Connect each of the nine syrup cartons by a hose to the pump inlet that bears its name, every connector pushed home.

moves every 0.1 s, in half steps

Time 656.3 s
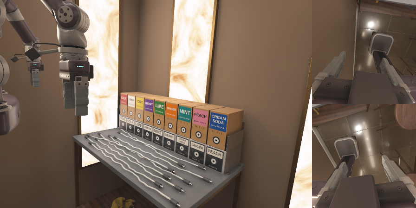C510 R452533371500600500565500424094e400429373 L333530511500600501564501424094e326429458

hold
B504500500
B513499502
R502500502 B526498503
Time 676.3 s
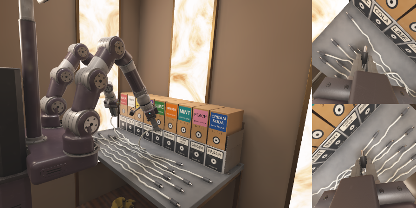C510 R508581496541590514522506403016e457481443 L436581570513591540596499472016e396481509

R468476613496460501500 L559470505500534500500
R468476613496460501500 L561468504500536500500
R466474613498460498500 L561468504500536500500
R467476611498462498500 L559470505500536500500
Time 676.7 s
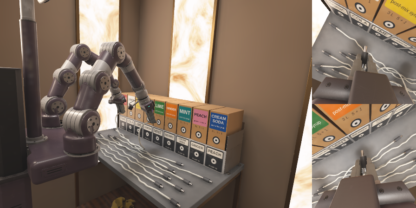C510 R501577519537590522548502412016e456485452 L449575572522591536586499449016e398481510

R472482604498464498500 L556484505502534500500
R479488593500468500500 L550502506500530500500
R491502568500476500500 L540538510500522500500
R503516546500484500500 L531570513500514500500
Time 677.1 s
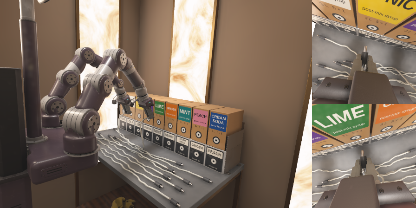C510 R498576536532591527565500424016e457490461 L459579574528591531575500434016e403484514

R510526527500492500500 L523596515502510500500
R513528518502494500500 L519606515502508500500
R512526512 L517606516502506500500
R511522508500498500500 L514602514500504500500
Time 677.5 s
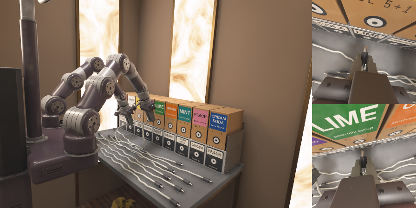C510 R501582540531590529567500426016e459495466 L463597577529591530571500430016e412496524

R509520507500498500500 L512590510500504500500
R509516507500496500500 L509574509502504500500
R507512505 L507552505
R505508503 L505532503
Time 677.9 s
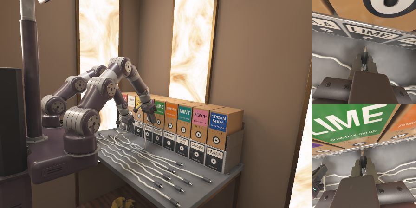C510 R503586542531591529569500428016e461498468 L466614580530591530569501428016e418507531

hold
hold
hold
L497500496500502500500
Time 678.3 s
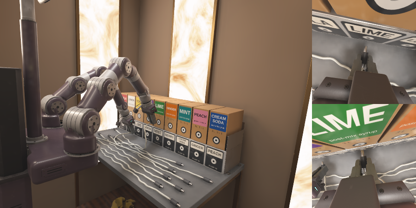C510 R503586542531591529569500428016e461499469 L466615580530591530569501428016e419508531

L500500498
hold
hold
L504490499
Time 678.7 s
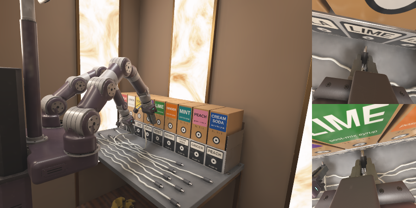C510 R503586542531591529569500428016e462499469 L466615580530591529569501427016e419509531

L509486503
R501502504 L509488505
R504506510500498500500 L507496503
R506504513 L509496507
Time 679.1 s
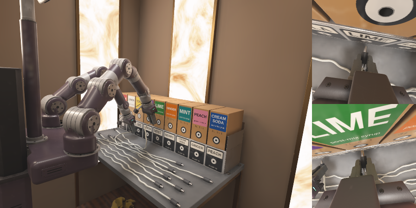C510 R503587544530591529570500428016e462500470 L468614581530591529569501427016e419509531

R510500511 L512498510
R512498510 L512498510
R514498510 L512498510
R514498512 L514496512
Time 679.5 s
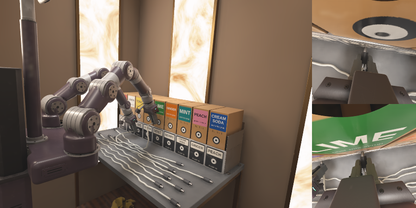C510 R506587547530591529570500428016e463503472 L470614584530591529569501427016e420511532

R516496514 L516498514
R521496519 L521498519
R526498524 L526498524
R526498524 L526498524502500498500
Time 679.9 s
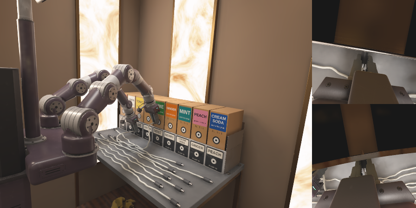C510 R508587548529592527570499428016e465507474 L472614586529592528569500427016e422514534

R528498526 L528498526
R526498524 L526498524
R524498522
hold
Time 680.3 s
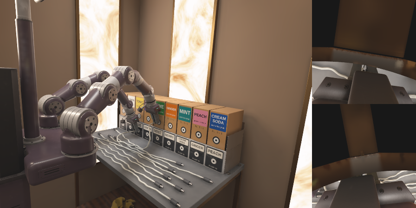C510 R508587549529592527570499428016e466509475 L473614586528592527569500427016e422516534

hold
hold
L524498520
R516498514 L519498515
R509498509 L512498510
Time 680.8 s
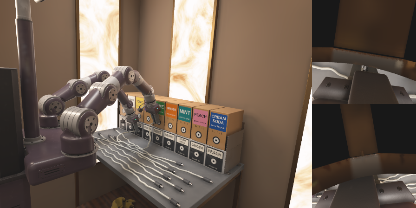C510 R508587549529592527570499428016e467509475 L473614586528592527569500427016e422515534

R502498502 L505498503
R497498496506500497518 L499498496503500495518
R497498494504500497500 L497496496
hold
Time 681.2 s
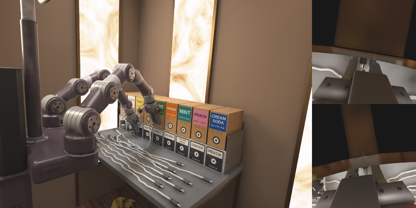C510 R509588549530591529570500428034e465506473 L473614586530591529569500427034e421513533

L497496494
R495494495 L497494494
R493490493 L495490493
R490482487 L490482489
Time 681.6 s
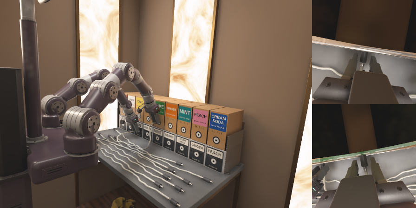C510 R508587548531590530570500428034e464504472 L472613585531591529569500427034e421512533

R480470475500504500500 L476470478500496500500
R470464462500508500500 L463462470500490502500
R475468447500516500500 L455466475500480502500
R492480438500524500500 L452476490500472500500
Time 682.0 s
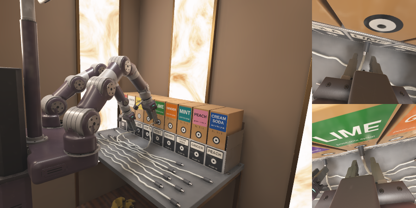C510 R503581543532590529567500426034e460496467 L467607581529591531572500431034e417504529

R518496434500532500500 L454492514500466500500
R538506433500536500500 L458502531500464500500
R548510433498538502500 L462506541500462500500
R550510433498538500500 L460504541500460500500
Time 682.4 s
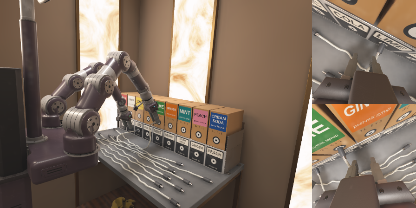C510 R509581528538590520545500411034e461493462 L456607586520591537588500453034e414503530

R548510431500538500500 L460504541500460500500
R546512432500538500500 L458504541500462502500
R544518436500540500500 L458506541500462502500
R541528441500540498500e514510500 L460506541502462500500e500516524
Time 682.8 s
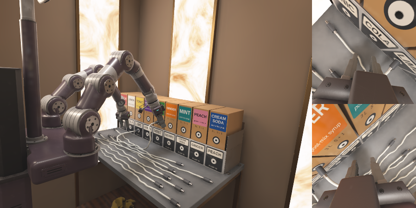C510 R519584515541591509519501402034e465493459 L448608595509591541598500479034e413507533

R538538445500538498500 L462506539502462500500
R536546448500538500500 L462506539500462500500
R534552448500538500500 L460504539500462500500
R532552448500538500500 L460504539500462502500
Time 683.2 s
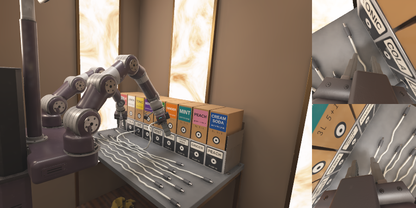C510 R526592505542591498495500400034e471497460 L441610603499591541600499503034e412510538

R532550450500536500500 L460504539502462502500
R532550450500536500500 L462504539502462500500
R532552450500538498500 L461506537502462500500
R530552450500538498500 L461506537500462502500
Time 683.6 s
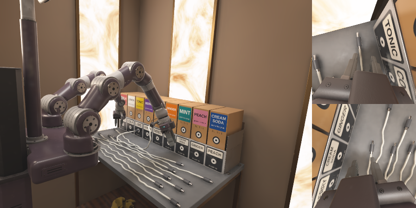C510 R534605494540591485465500406034e478505462 L432611612486591539594499534034e411516543

R531548452500536500500 L461506537500462502500
R527544455500532500500 L465504534500466500500
R521534466500526500500 L474502525502474500500
R513522478500518498500 L482500515502484500500
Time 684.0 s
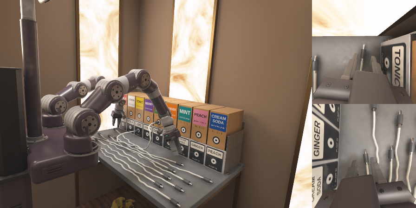C510 R540614485535591476444500417034e485512462 L425613620477591534583500556034e410524548

R506510489 L489500506502492500500
R501502494
hold
hold
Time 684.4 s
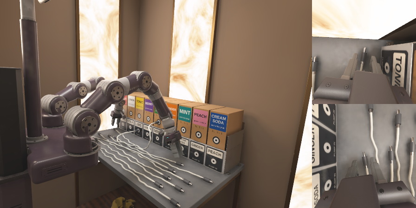C510 R540616484535590475441500419034e486514463 L424613621476591534581499559034e409525549

hold
hold
R498508498 L502506498500500502496
R498518498502500502500 L502516498
R498530498 L502528498
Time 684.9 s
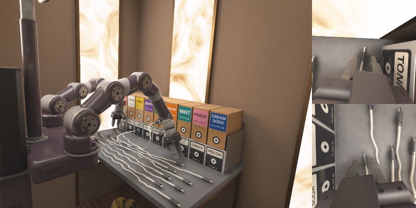C510 R540619484534591475441500419034e486515463 L424616621475591534581500559034e410526549

R498538498 L502536498
R498540498 L501540496
R500534500 L500534498500500500500
R500524498 L499522496
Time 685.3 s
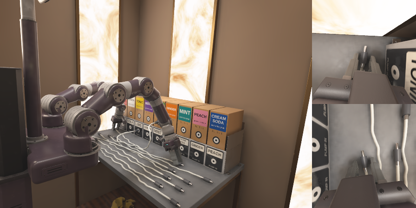C510 R540626484534591475441500419034e488520465 L424623621475591534581500559030e411532550

R500512498 L500510498
R498504498 L499504496
hold
hold
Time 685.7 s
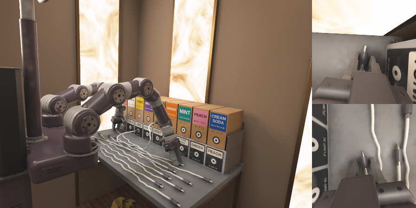C510 R540627484534591475441500419034e488521465 L424624621475591534581500559030e411533551

R498506498500498500466 L498502498498500500469
hold
R502506502502500500500
L500502498
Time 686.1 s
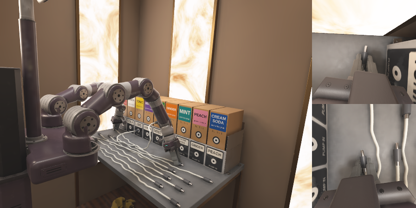C510 R540627484534591475441500419016e488522465 L424624621475591534581500559016e411534551

R502504500502500500500 L499500496
R502496500502496500500 L497492494502504500500
R502482500502492500500 L492480491502508498500
R495458495502488500500 L485456484503512495500
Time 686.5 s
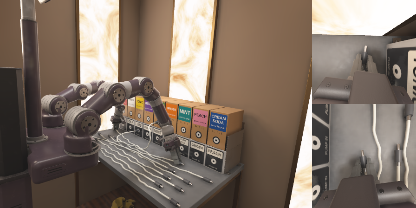C510 R540625484535591477445500417016e488520464 L424622620477591536583499555016e410530550

R484436486500486500500 L477436471503516493500
R470422477500486500500 L469418460503514493500
R460416468500490500500 L464412451501512496500
R453412463500492500500 L459410448502508498500
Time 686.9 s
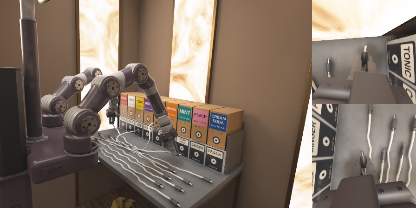C510 R534609480538591481452502412016e481505458 L417606612485590540588494546016e404511543

R451414461498494502500 L455412445500508498500
R446420456498494502500 L448424440500506498500
R441430451498494500500 L438438433500506498500
R436444442498494500500 L430452428500506498500
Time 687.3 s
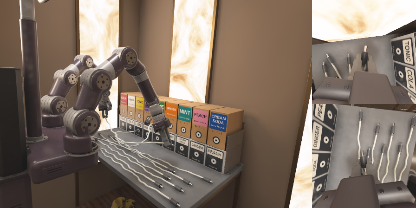C510 R523593471539591483457501410016e470490448 L406592599489590542590492542016e395493531

R431456434498494502500 L425460425500506498500
R428464429498494502500 L423466423500508498500
R425466427498492500500 L420468422498508498500
R425468427498492500500 L420468422496506499500
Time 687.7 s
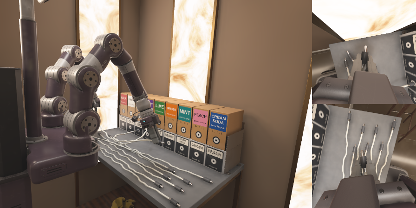C510 R508586457540590485462501407016e457480434 L390585583493590542593490537016e383482517

R428468431498492502500 L427468425496506499500
R445472448498490502500 L453470435495510497500
R467474473498484502500 L487474445495516497500
R499476508498476502500 L539480465497524494500
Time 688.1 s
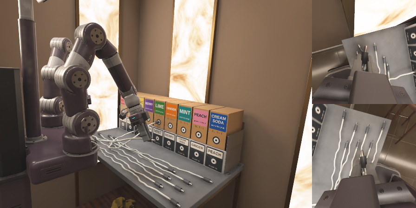C510 R498580448541591489472501404016e444475421 L383579570499591541595488528016e377475504

R526478538500468500500 L582484481501530494500
R544480558500464500500 L610486490503534491500
R547480563500462500500 L622486490502538489500
R547480563500462500500 L624486490502538488500
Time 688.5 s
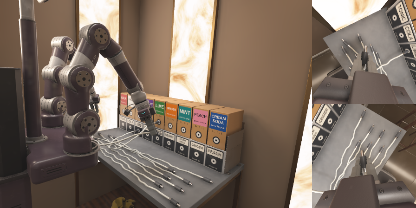C510 R505576459542591497494500400016e447475423 L401577568512591541598484508016e379474500

R547478563502462500500 L626484490502538488500
R546478561502462500500 L626482488502538488500
R544478562500462498500 L625482484500538488500
R540478560500464498500 L622482478498538488500
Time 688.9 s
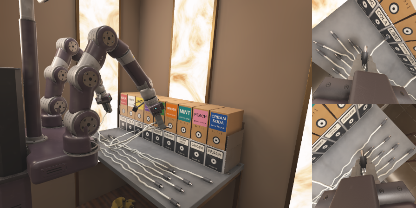C510 R515572472541591509521500402016e453476428 L426574566528589537596477482016e385475502

R538478559502466500500 L621480472498538488500
R537476555502466500500 L620478466498538488500
R535476553500466500500 L618478463496538490500
R533476555500466500500 L617478461494538491500
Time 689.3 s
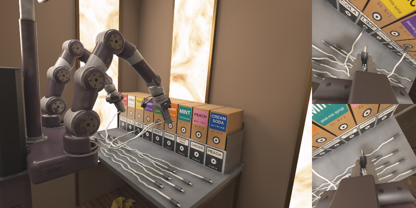C510 R524567486537591519546500411016e458477433 L453570559543587525585471456016e391477504

R533476555502466500500 L615482461494538491500
R531482552502468500500 L612490466494536491500
R530492546502472498500 L605502473494534491500
R524512535500480498500 L595528485494526491500
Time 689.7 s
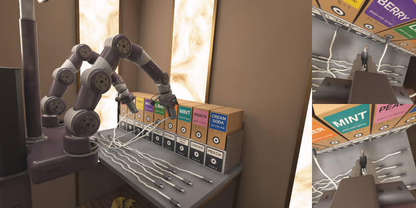C510 R531565496532591528564500423016e465480438 L475570553551585510570465438016e401481508

R520530525500488500500 L582554493495518493500
R515544520 L568576493492512491500
R513550516500496500500 L555590487490508487500
R512550512 L545596479487504484500
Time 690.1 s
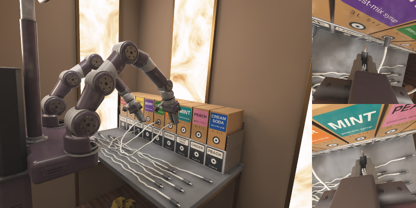C510 R535575500531591529567500426016e471485443 L488587551557582501563457435016e414492516

R512546510 L540598471485500482500
R510540511502498500500 L538598470485500484500
R508536511 L540592469485500484500
R508530509500498500500 L542576469488500488500
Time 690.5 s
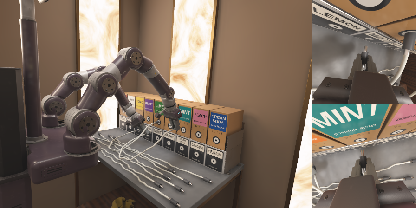C510 R537584503530591529568501427016e476490447 L496607545565576492558444440016e423508522

R507526507 L542556471492500491500
R505520505 L535534476
R502512502 L524514486
R498504500 L511504492
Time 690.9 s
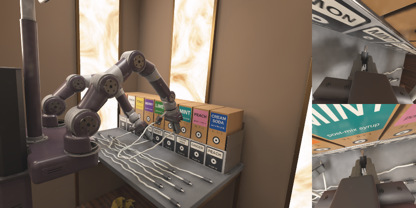C510 R539588504530591529569501427016e478493449 L503613541567574491556442441016e428517522

hold
L500498498
hold
hold
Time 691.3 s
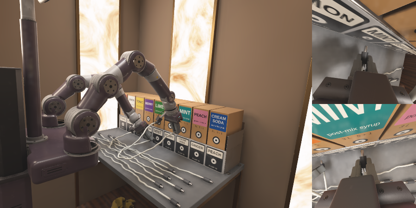C510 R538588504530591529569501427016e478493449 L503613541567574491556442441016e429517522

R507496505500498500500 L505500505
R514496512500496500500 L512500510
R514496514 L512498510
R510498511 L509496509
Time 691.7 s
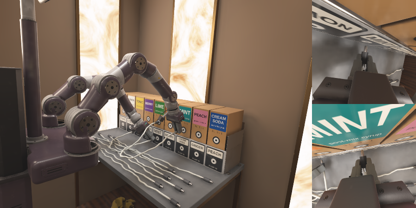C510 R541588506530591530570501428016e480495450 L505614543567574490556442441016e430518523

hold
R500496500
hold
hold
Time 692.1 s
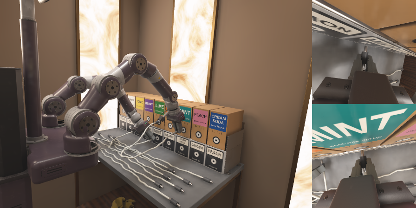C510 R541588507530591530570501428016e480495450 L506613543567574490556442441016e430519523

R500498502 L500498502
R503498504 L503498504
R505498507 L507498507
R510498511 L510498511
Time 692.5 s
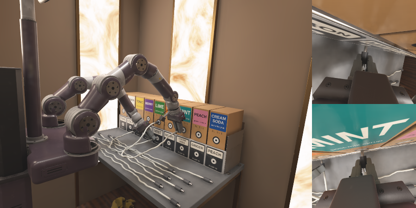C510 R543588508530591530570501428016e481496451 L507613544567574490556442441016e430519523

R512496514 L514498514
R515496516 L515498516
R519496519502500498500 L519496519
R524496522 L524496524
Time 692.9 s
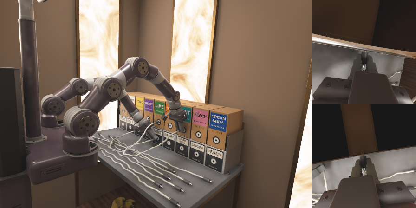C510 R545588510529591529570501428016e483499453 L509613547566575489556442441016e432522525

R524496524 L526496524
R527498526 L527498526
R524496522 L524498520
hold
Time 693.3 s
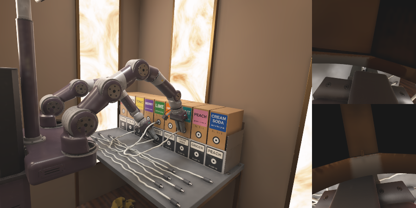C510 R546588511528592528570501428016e485502455 L510614547565575488556442441016e432524526

hold
R514496514 L517496516
R509496509 L510496511
R502496502 L503496504
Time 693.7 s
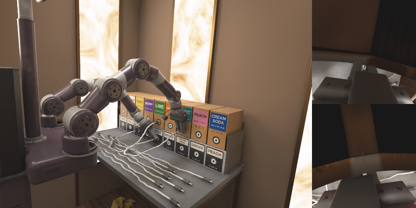C510 R546588511529591529570501428016e484501454 L510614547566574489556442441016e432523526

R497496496503500495518 L498496498503496495518
R495496497 L497496496
hold
hold
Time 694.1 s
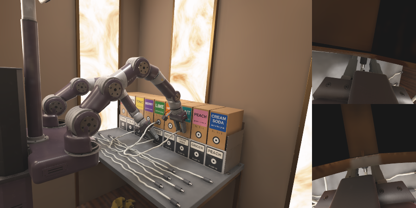C510 R546588511530591530570500428034e483499453 L510613547567573490556441441034e432522525

L493494497
R495492495 L489492498
R491486491 L482484499
R481474481502502500500 L468464501503500504500
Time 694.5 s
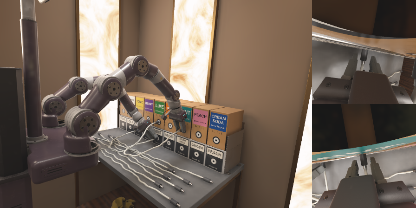C510 R544586509530591530570500428034e482498452 L507611547567574491556442441034e430520524

R471464470502504500500 L452442504505500505500
R469462458500510500500 L443422509509500509500
R478468449498518500500 L438412516512500512500
R497478446498526500500 L438404520515500516500
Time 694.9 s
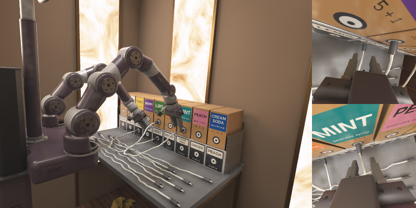C510 R539579501533590527563500422034e476490446 L495595550562578496560450437034e422505521

R515484445500530500500 L436404520515500516500
R527488443500532500500 L435414513515496516500
R531488442500532500500 L431428501512490514500
R533488442500532500500 L432458495510480513500
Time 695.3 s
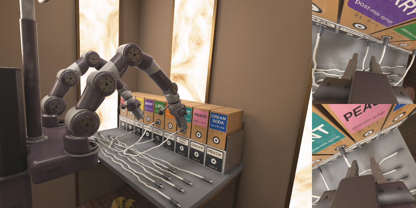C510 R545577489538590520544501410034e475487442 L482579552554584508567462436034e410489514

R533486444500532500500 L437486498508470511500
R531488444498534500500 L446514507506464511500
R532492446498534500500 L452528516504462514500
R529504453500532498500 L455536520504462514500
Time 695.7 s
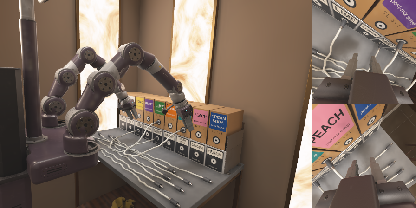C510 R552575478541591510521501402034e477487439 L471582554543587523584470455034e407484509

R525518455500530498500 L457536521504464514500
R520532460500532498500 L458534519502464512500
R518542463500532500500 L457532521502462510500
R517546467500532500500 L455534521506460509500
